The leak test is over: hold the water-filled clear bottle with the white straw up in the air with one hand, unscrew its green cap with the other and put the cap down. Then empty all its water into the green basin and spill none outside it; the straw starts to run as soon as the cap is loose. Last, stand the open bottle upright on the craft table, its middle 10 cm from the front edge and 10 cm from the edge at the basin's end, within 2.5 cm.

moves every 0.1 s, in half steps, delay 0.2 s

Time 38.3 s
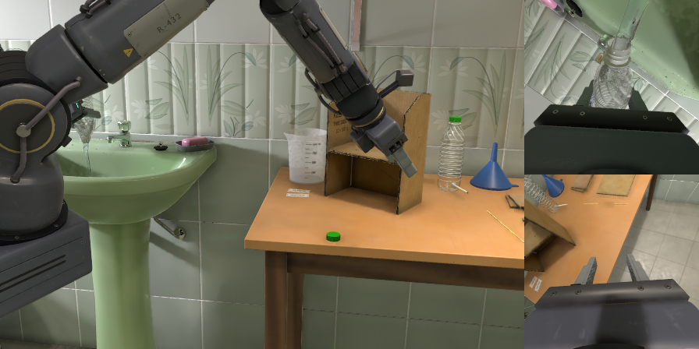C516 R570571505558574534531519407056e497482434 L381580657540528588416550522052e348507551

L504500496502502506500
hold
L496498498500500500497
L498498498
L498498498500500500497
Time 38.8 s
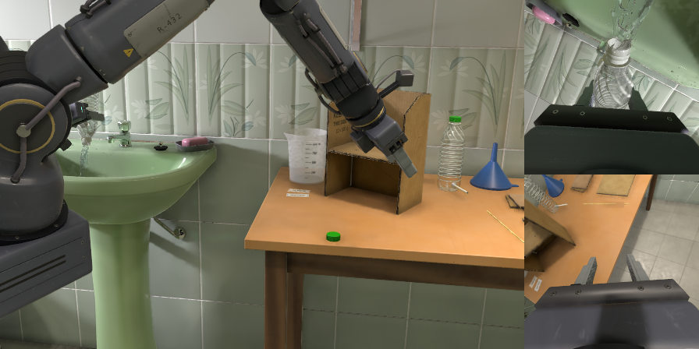C516 R570571505558574534531519407056e497482434 L383580656540528587412539528052e352508551

L500498500500500500497
hold
L498500498
R498498500
L498498498500500498497
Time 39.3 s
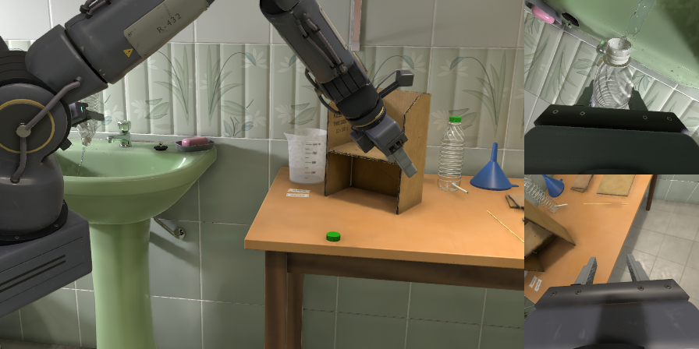C516 R570571505558574534531519407056e497482434 L383580656540528588412539528051e352508551

hold
L498498498500500500500
hold
hold
hold
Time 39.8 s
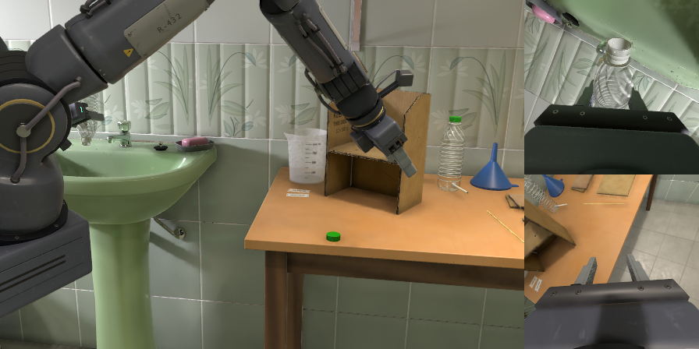C516 R570571505558574534531519407056e497482434 L383580656540527588412539528051e351508551

hold
hold
hold
hold
R498498500
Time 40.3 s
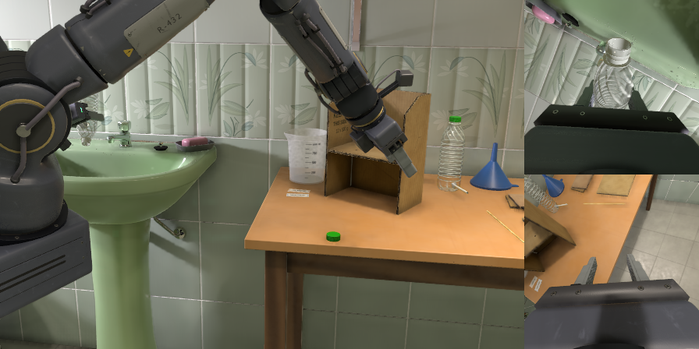C516 R570571505558574534531519407056e497482434 L383580656540528588412539528051e352508551

hold
hold
hold
hold
hold
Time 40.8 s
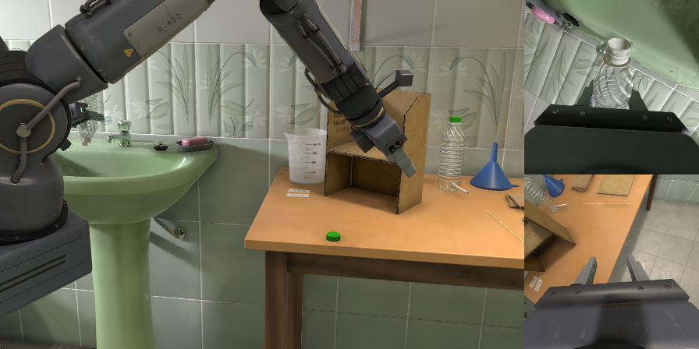C516 R570571505558574534531519407056e497482434 L383580656540528588412539528051e352508551

hold
hold
hold
hold
hold
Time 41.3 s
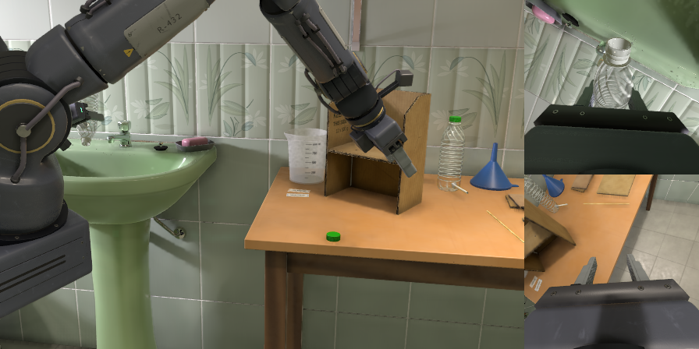C516 R570571505558574534531519407056e497482434 L383580656540528588412539528051e352508551

hold
hold
hold
hold
hold
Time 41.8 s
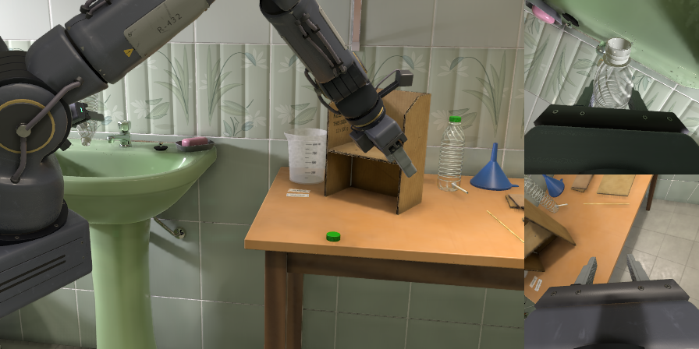C516 R570571505558574534531519407056e497482434 L383580656540528588412539528051e352508551

hold
hold
hold
hold
hold
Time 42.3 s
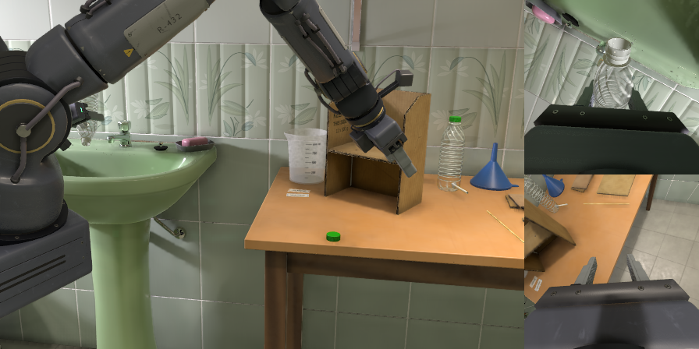C516 R570571505558574534531519407056e497482434 L383580656540528588412539528051e352508551

hold
hold
hold
hold
hold
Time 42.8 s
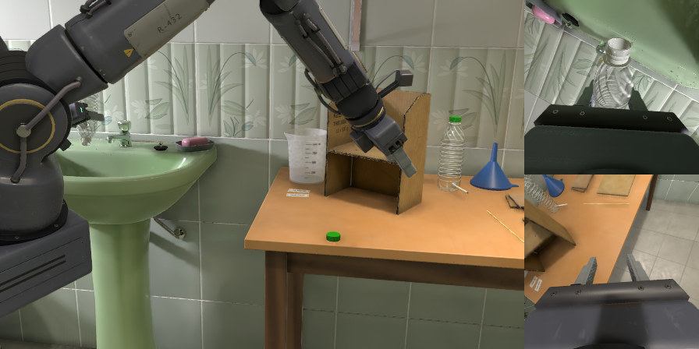C516 R570571505558574534531519407056e497482434 L383580656540528588412539528051e352508551

hold
hold
hold
hold
hold
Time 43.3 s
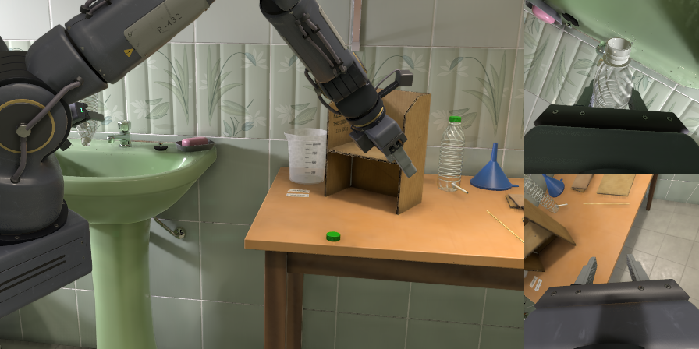C516 R570571505558574534531519407056e497482434 L383580656540528588412539528051e352508551

hold
hold
hold
hold
hold
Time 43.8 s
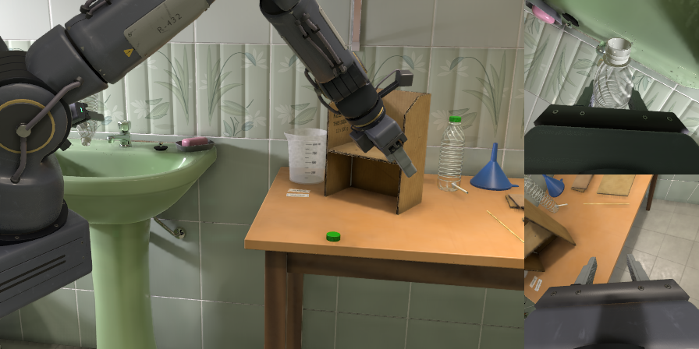C516 R570571505558574534531519407056e497482434 L383580656540528588412539528051e352508551

hold
hold
hold
hold
hold
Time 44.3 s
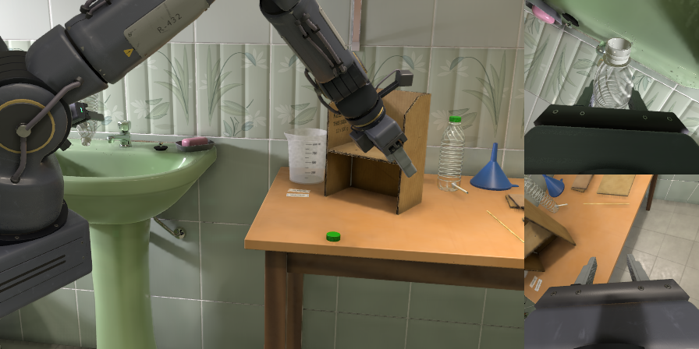C516 R570571505558574534531519407056e497482434 L383580656540528588412539528051e352508551

hold
hold
hold
hold
hold
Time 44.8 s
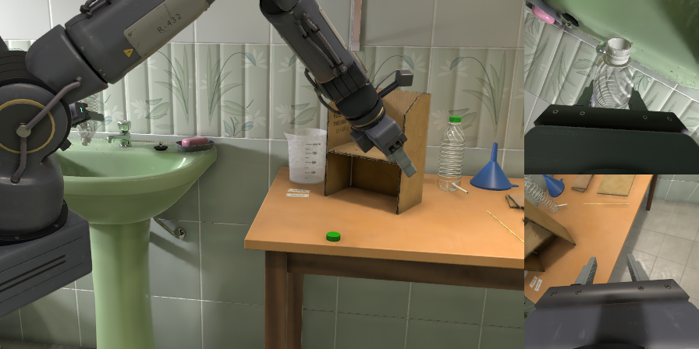C516 R570571505558574534531519407056e497482434 L383580656540528588412539528051e352508551

hold
hold
hold
hold
hold
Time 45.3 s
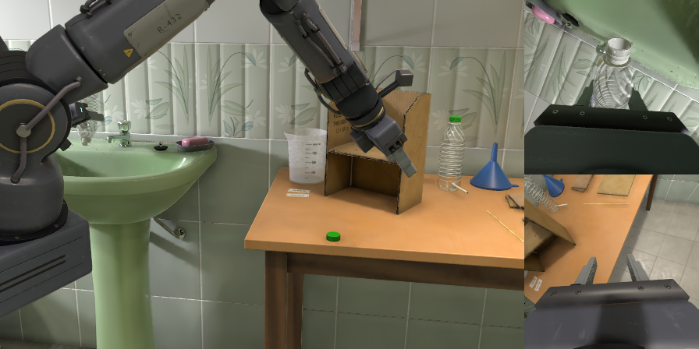C516 R570571505558574534531519407056e497482434 L383580656540528588412539528051e352508551

hold
hold
hold
hold
hold
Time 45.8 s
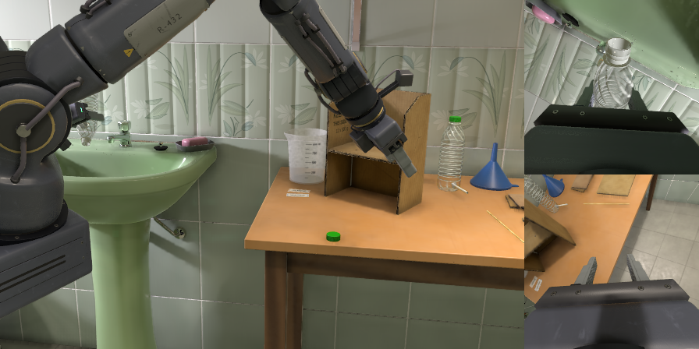C516 R570571505558574534531519407056e497482434 L383580656540528588412539528051e352508551

hold
hold
hold
hold
hold
